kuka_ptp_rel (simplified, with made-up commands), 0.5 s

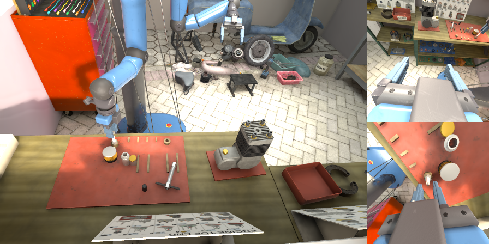R joints 78 -8 112 0 -105 -89, 144 -514 96, 0 0 -100, 19 -98 0, 27. L joints 30 -6 126 63 -111 -68, 408 189 278, 33 -77 -54, -92 -39 0, 94. Torso joints 775. Base. Camera 612 -946 803, -24 65 -72, 90 43 8

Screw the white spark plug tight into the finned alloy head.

R: PTP_REL {A1 0.05, A2 -0.39, A3 -5.73, A4 0.00, A5 6.11, A6 -0.04}
